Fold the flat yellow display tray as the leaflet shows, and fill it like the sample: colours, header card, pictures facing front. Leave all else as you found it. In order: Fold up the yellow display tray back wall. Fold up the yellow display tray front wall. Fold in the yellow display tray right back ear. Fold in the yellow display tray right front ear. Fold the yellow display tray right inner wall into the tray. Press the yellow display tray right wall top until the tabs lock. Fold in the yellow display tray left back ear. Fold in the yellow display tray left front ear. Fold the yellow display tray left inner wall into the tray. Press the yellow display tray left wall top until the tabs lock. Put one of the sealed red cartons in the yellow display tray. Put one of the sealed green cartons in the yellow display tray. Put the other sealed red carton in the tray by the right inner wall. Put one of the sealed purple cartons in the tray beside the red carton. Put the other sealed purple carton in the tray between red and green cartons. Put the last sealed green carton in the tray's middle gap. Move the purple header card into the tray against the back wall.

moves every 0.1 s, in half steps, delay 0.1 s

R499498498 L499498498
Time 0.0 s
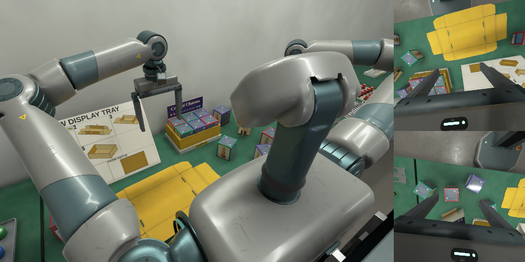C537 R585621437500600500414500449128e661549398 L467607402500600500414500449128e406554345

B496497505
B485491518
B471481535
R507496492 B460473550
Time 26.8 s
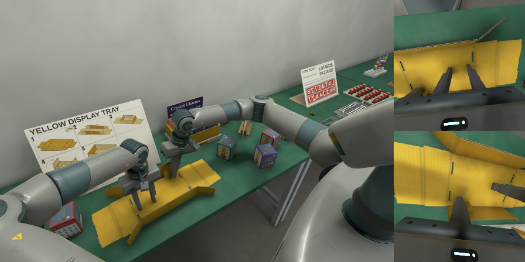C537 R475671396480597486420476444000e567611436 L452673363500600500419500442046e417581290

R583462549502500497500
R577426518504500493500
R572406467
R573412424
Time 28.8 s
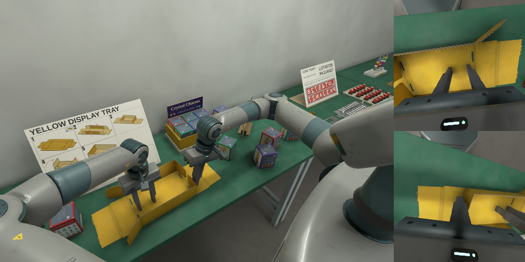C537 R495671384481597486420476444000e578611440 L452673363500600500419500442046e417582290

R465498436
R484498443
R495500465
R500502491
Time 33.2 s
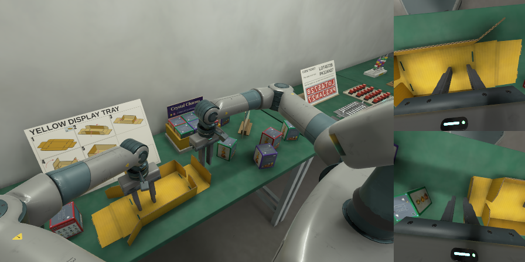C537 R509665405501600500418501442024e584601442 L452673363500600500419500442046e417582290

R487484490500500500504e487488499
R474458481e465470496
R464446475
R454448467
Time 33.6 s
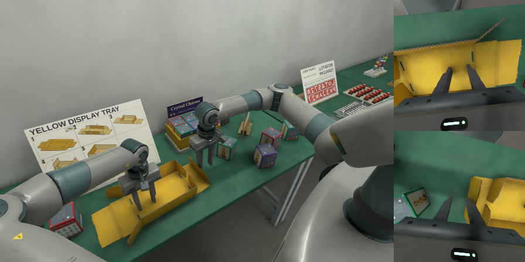C537 R508664405501600500418501443043e583601442 L452673363500600500419500442046e417581290

R447454463
R443466459
R441478458
R445490460
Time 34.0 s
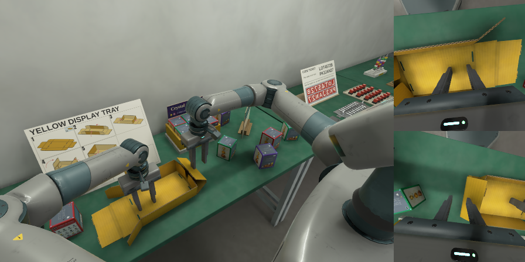C537 R500657399501600500418501443043e573596440 L452673363500600500419500442046e417582290

R451500465
R467504477
hold
hold
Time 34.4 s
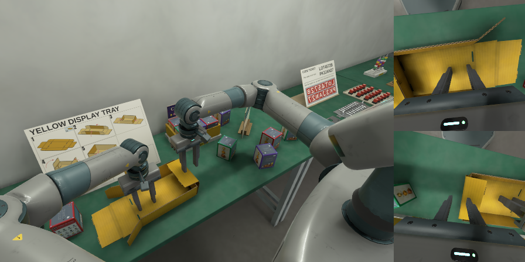C537 R492656394501600500418501443044e563596437 L452673363500600500419500442046e417582290

hold
hold
R489504491493500512500
R479508484486500524500
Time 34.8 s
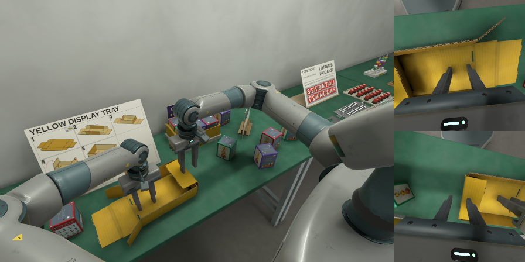C537 R491656393500600500418500443044e563596436 L452673363500600500419500442046e417582290

R479516484483498534500
R484524488482498536500
R479520484488498530500
R471512479494500519500
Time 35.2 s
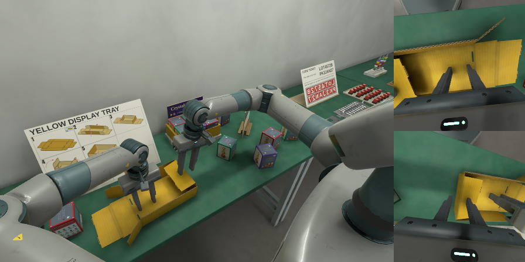C537 R488658391482598491420480443044e570601439 L452673363500600500419500442046e417582290

R472506480504500509500
R483508486511500501500
R494514494519502495500
R500520500523502492500
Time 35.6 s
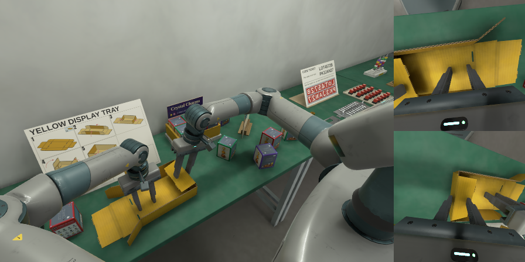C537 R484659388476597493422477442044e571604439 L452673363500600500419500442046e417582290

R502524501525502489500
R503524502525502489497
R504530505527504490500
R506534506526504491495 L499514502498500499474
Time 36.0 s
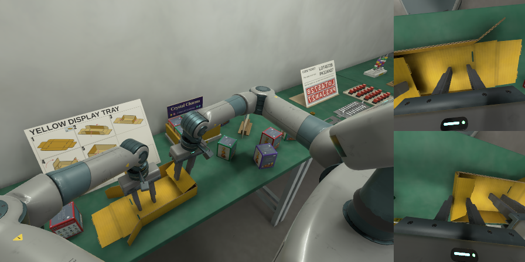C537 R484662388482598507420489441041e563602436 L452673363500600500419500442046e417582290

R508526507526504494500 L487480518492502493500
R508524507525504496494 L477438540484502488460
R513520510529506493495 L484396560478500483480
R515518511529508493490 L510376572476500482500
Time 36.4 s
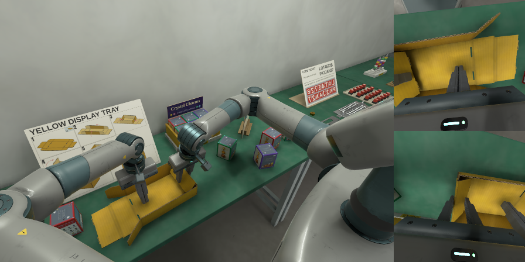C537 R485665389485596522418501442032e556601433 L449668367504600494418500442000e418581292

R516514512523506492500 L546400586477500484500e567468616
R517510510512504495490 L576434598482500487500e580486630
R517508510507502495490 L599468605488500493500e589498631
R518508508504502498490 L615490602e592506621
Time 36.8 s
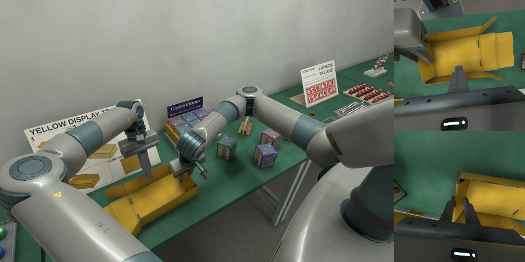C537 R486666390487594532417507445026e551600431 L456652382514597481418500442000e427575309

R511508504498498503490 L622504592
R504506500492494509490 L618510580
R503506499492494509490 L586510555
R501508498496496502491 L546506528
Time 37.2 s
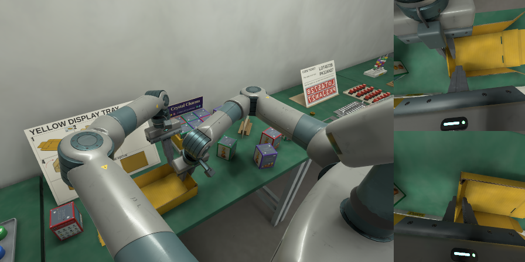C537 R487666391481594529418501443017e555600433 L476653397514597479418500442000e442576328

R501506498500498500491
R499506497501500498492
R499506497501498498493
R498506495499498497494
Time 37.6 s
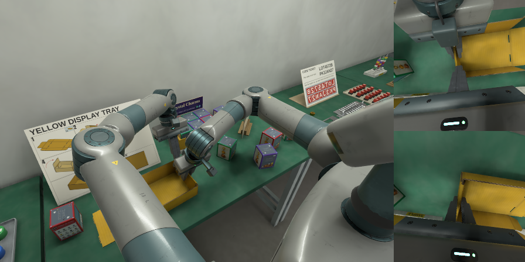C537 R488666391480594528418500443012e558601434 L480653400514597480418500442000e446577332

R498506495498498499494
R498506495498498499494
R498506496500498500495
R496506495500498500495
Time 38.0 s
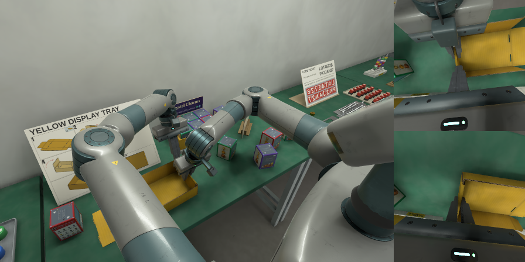C537 R488666391480594529418500443009e557601434 L480653400514597480418500442000e446577332

L498498495
L497498494
hold
L498500496
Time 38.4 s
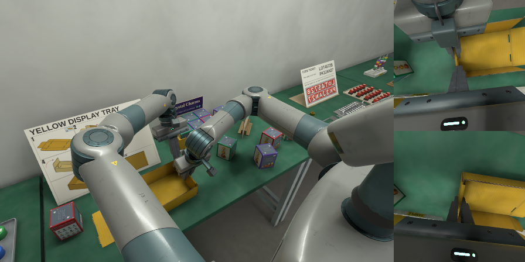C537 R488666391481594529418501443008e557601434 L479653399514597480418500442000e446577331

hold
hold
hold
R496506495498500499507 L503510502500502500500
